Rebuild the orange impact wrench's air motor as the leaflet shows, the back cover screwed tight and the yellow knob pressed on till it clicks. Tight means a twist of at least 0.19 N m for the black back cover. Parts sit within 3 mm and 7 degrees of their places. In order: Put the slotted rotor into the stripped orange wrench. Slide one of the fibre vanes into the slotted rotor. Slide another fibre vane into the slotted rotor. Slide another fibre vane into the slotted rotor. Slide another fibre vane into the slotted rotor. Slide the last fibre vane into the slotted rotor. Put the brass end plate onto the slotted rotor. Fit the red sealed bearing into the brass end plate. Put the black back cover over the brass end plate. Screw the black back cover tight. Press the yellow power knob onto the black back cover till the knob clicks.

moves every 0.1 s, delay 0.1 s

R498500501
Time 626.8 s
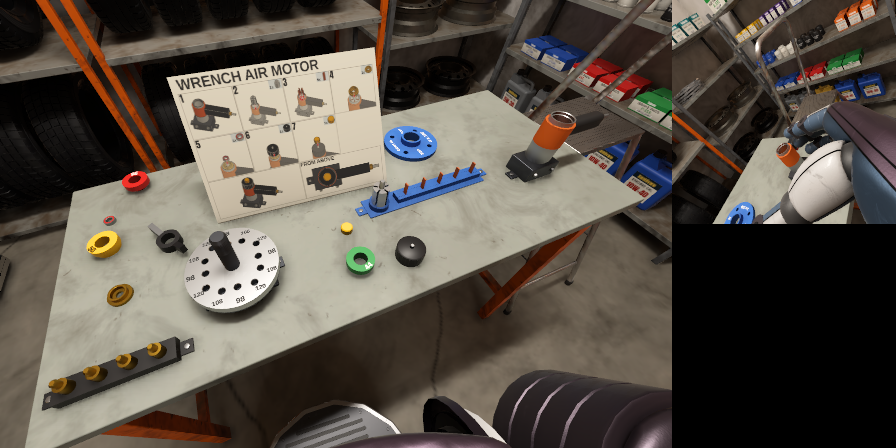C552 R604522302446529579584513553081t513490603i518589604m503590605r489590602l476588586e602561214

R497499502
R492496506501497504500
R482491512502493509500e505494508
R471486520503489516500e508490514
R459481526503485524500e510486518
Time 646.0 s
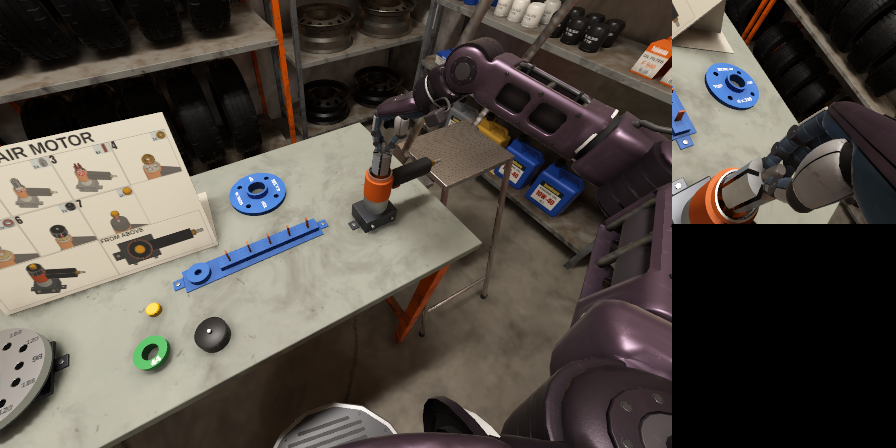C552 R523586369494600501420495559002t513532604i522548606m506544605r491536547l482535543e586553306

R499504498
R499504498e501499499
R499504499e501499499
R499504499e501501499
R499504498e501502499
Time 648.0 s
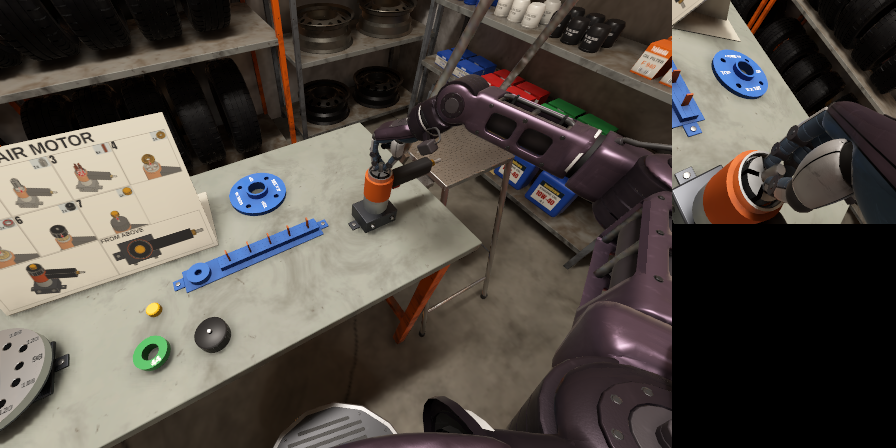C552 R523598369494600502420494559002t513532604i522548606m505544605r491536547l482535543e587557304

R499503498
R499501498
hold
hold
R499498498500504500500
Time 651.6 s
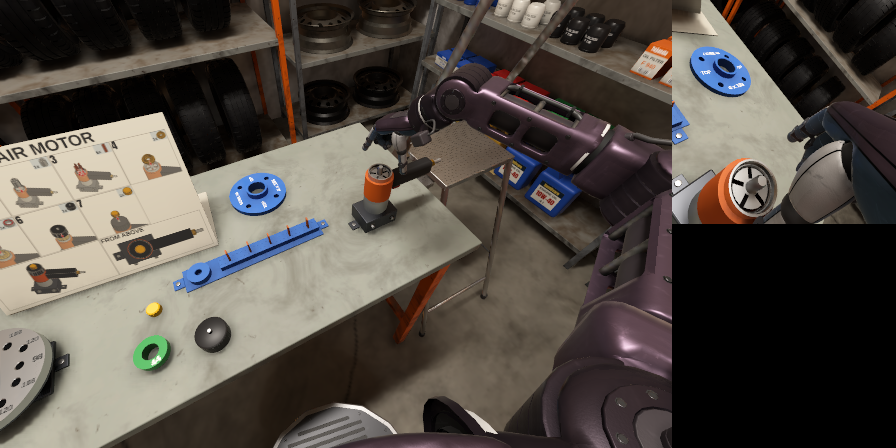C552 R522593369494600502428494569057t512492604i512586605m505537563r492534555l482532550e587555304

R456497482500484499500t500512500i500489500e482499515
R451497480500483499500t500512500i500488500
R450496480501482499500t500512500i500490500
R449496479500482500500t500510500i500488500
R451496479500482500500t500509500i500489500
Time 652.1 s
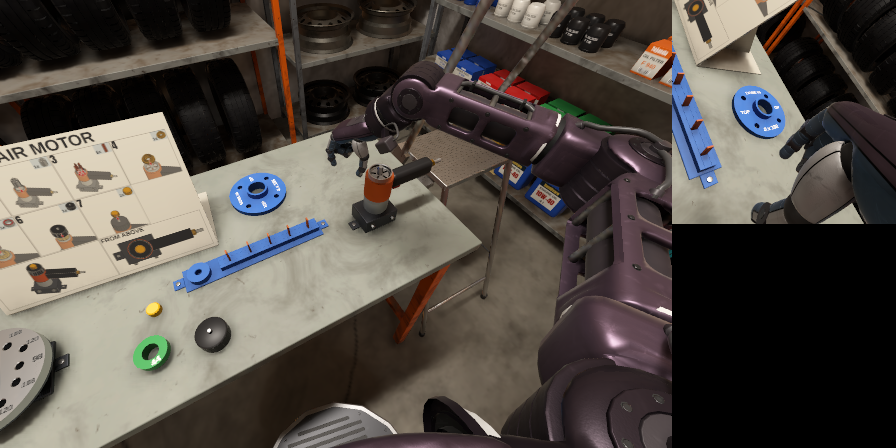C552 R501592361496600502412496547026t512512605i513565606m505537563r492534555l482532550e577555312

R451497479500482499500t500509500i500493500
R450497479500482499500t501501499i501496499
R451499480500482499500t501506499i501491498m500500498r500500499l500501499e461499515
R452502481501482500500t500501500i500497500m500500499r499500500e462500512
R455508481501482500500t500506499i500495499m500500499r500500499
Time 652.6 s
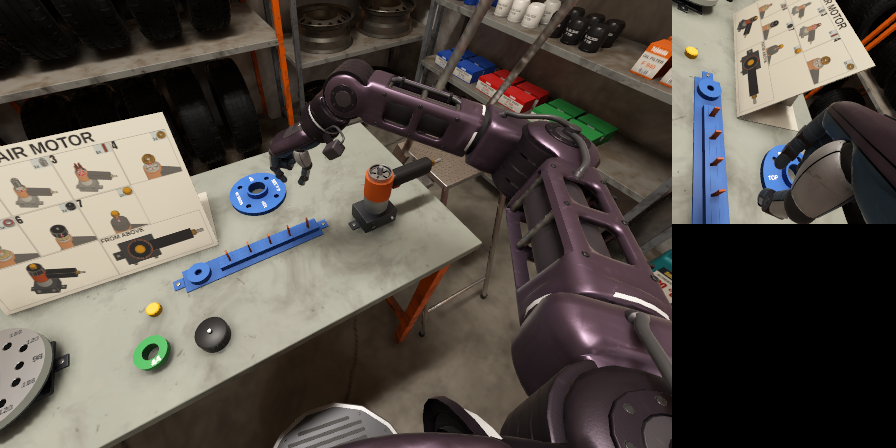C552 R476591351497600500401497517011t513522604i513553605m505537562r492534555l482533550e559556321

R458515482500482499500t499501501i499504501m500500501r500500501l500500501
R461522483500481499500
R464527485500482499500t500499501
R467534485501482499500
R469539486501482500500
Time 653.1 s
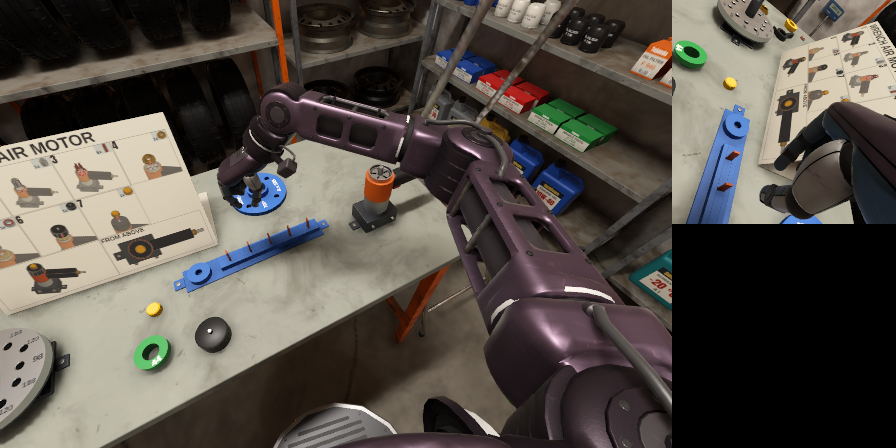C552 R455600343499600499401499484008t512525605i513553605m506537562r492533556l482533550e539562324

R471542487501482500500
R472542488500483499500
R478538490501486499500
R487531493501492500500
R496520497
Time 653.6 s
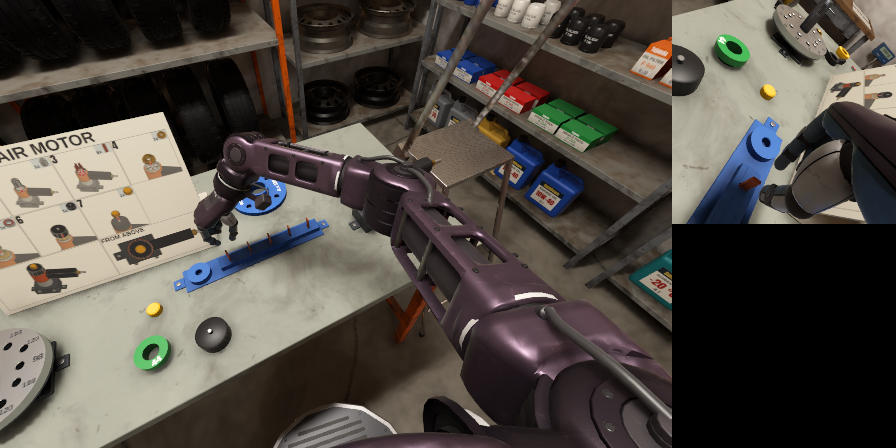C552 R441621337500600499411500455008t512524605i513554606m506537563r492534556l482533550e518572319

R499509499
hold
hold
hold
hold
hold
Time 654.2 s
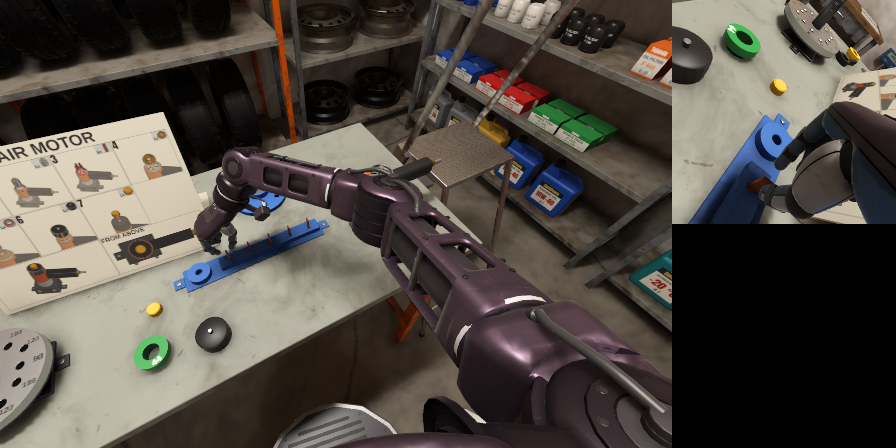C552 R439626337500600500412500453008t512524605i513554606m506537563r492534556l482533550e516575318

R501500500
hold
hold
hold
R500506498t500507500i501494500e500500500
R500512498
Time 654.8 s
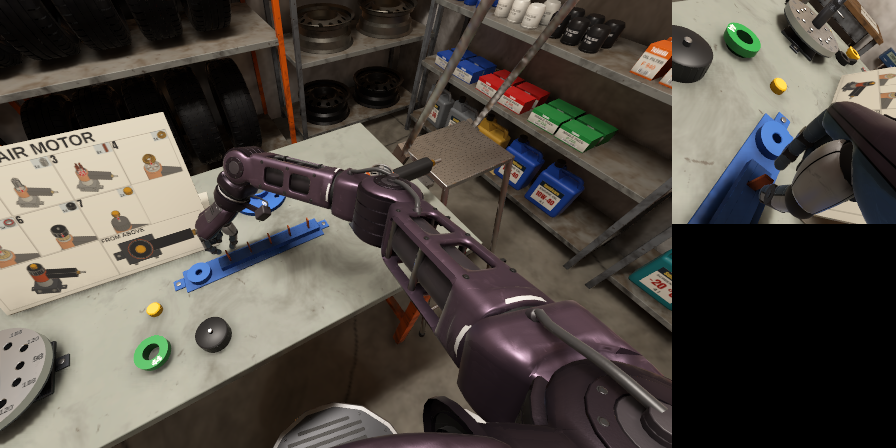C552 R440626337500600500412500453008t512524605i513554606m506537563r492534556l482533550e516575318

R500509499t500507500i501494500
Rt500507500i501494500
Rt500506499i501494499
Ri500496499
R500500499t501507497i501493497m500500498r500500498l500500498
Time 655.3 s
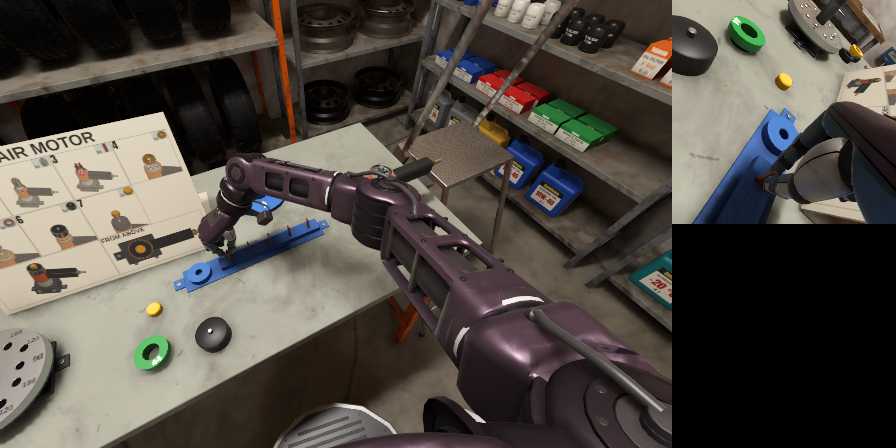C552 R440629337500600500412500453000t512533605i514546606m506537563r492534556l482533550e515576318

Rm500500497
Rt501508497i501492497r500500497
Rm500500497l501500498
hold
Rm500500497r500500498l501500498
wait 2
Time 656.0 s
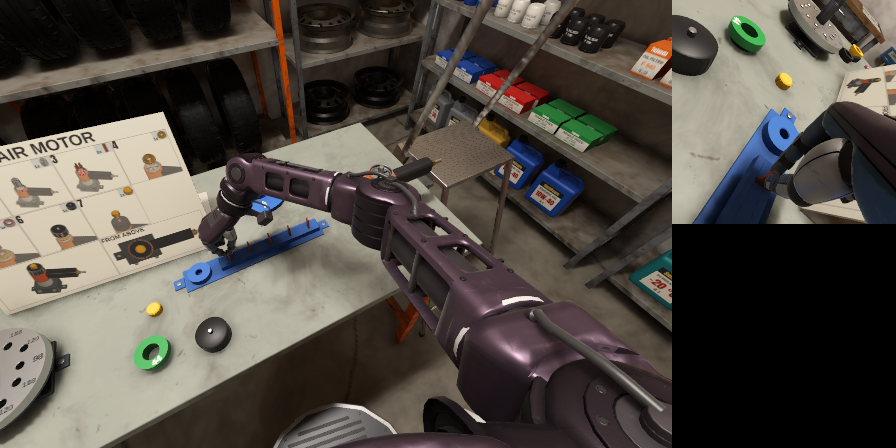C552 R440630337500600500412500453000t513534604i514546606m506537557r492533552l483533547e515576318

R500486499m500500499r500501499l500501499
R502471500
R509459503500502500500
R517453506500504500500
R523449509499505501500e528474513
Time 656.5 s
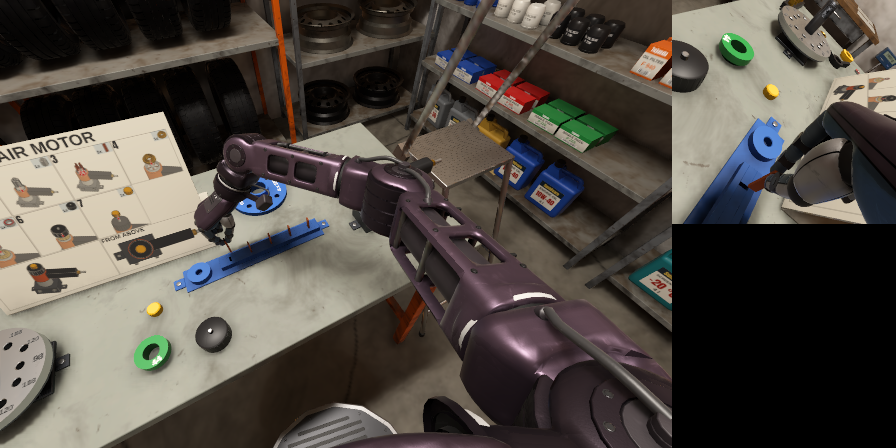C552 R442617338500600500411500455000t512534604i514546606m506537556r492534550l482534546e519572320

R526449510499505501500
R528451511499506501500
R530453513499506501500e531470506
R536458516499506500500e533468504
R542464518500506500500e536471501
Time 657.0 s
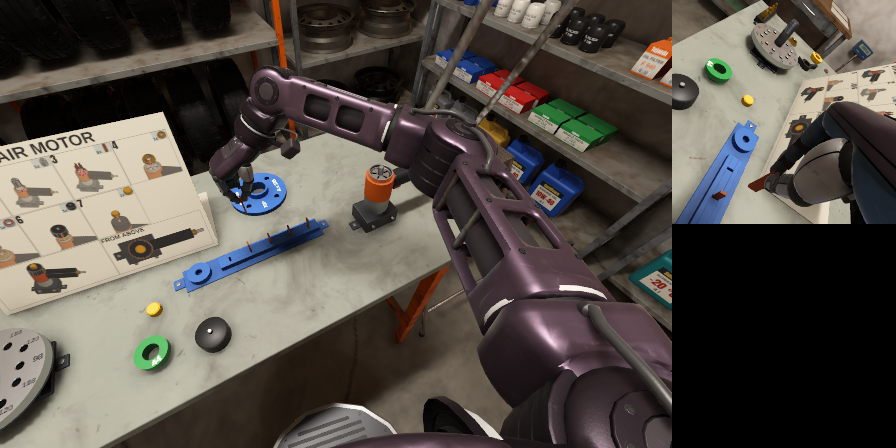C552 R457592344498600500407498464000t512534604i514546606m506537556r492534550l482534546e535558325

R547474519499507501500e540480497
R550482521499507501500e539484495
R551492522499506500500e537489493
R552497523500506500500e532496491
R553501523500506500500
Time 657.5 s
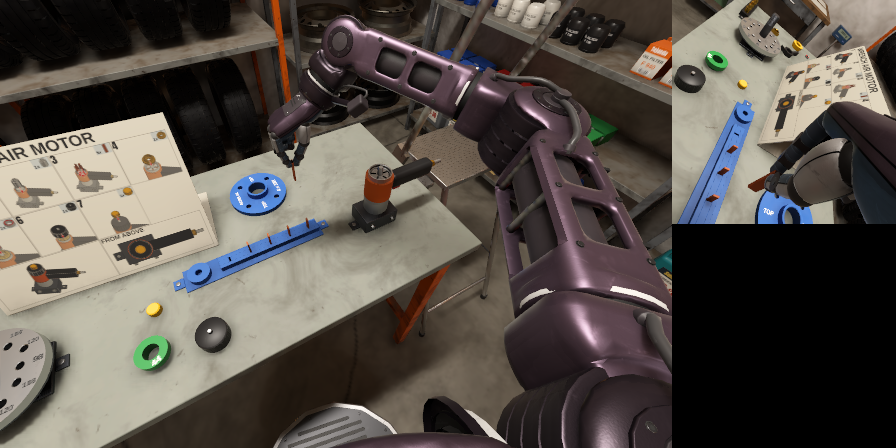C552 R482582355496600499403496475000t512534604i514546606m506537556r492534550l482534546e554548323

R552502522500506501500
R553502523500506501500
R552503522500505500500
R552503522500505500500
R548505520500505500500
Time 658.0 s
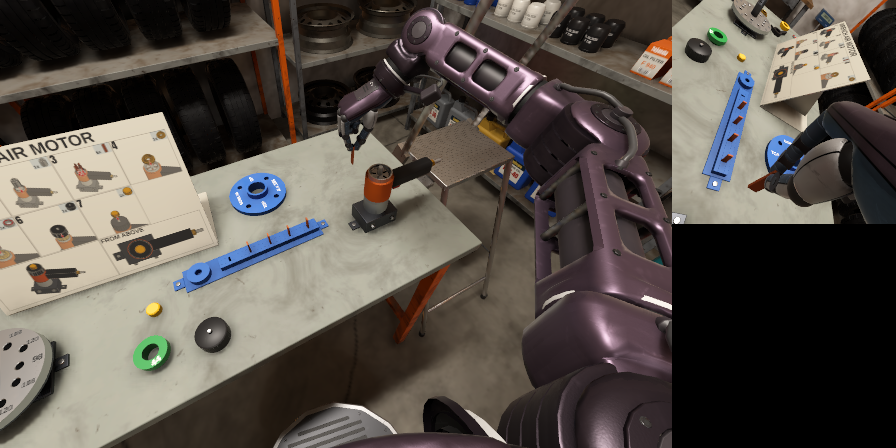C552 R510583367494600499401494485000t512534604i514546606m506537556r492534550l482534546e567549318

R533512514500504500500
R516518507e504490499
R504513502500501499500
R501504499
R499500498
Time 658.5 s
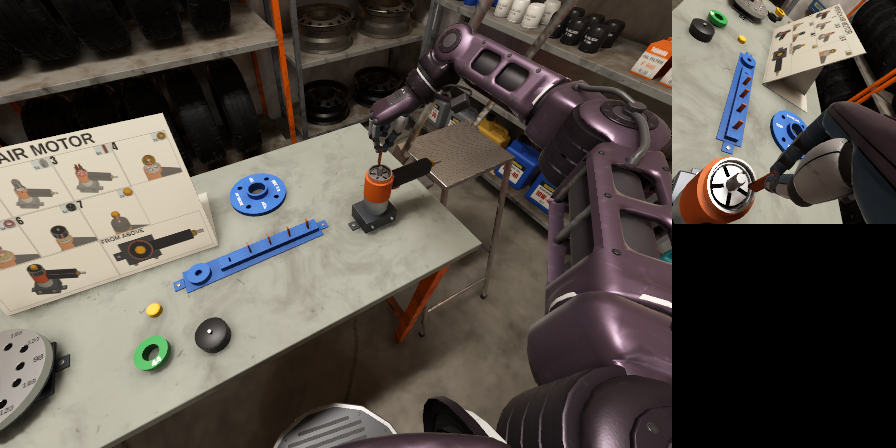C552 R522590373494600499401494490000t512534604i514546606m506537556r492534550l482534546e571548317

hold
hold
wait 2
R498499498
hold
hold
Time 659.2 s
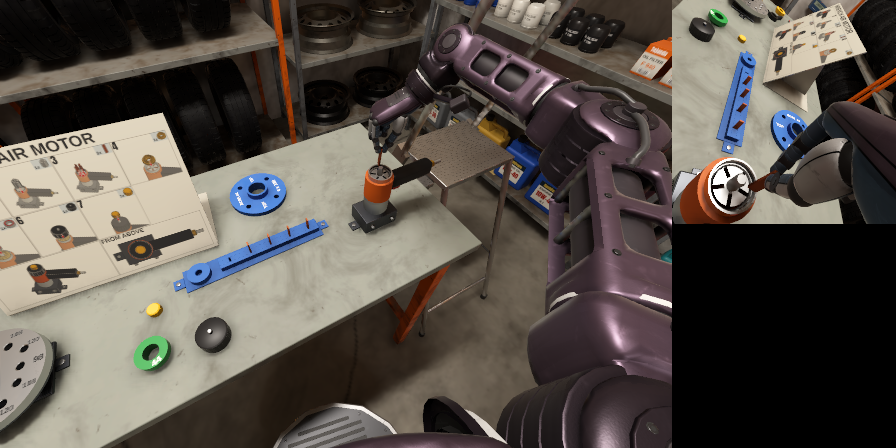C552 R522590373494600499401494490000t512534604i514546606m506537556r492534550l482534546e571548317

hold
R499500498
R500501498500501500500
R500503498e503497499
R500505499e502498499
R499505499e501501500
R499505499e501503500
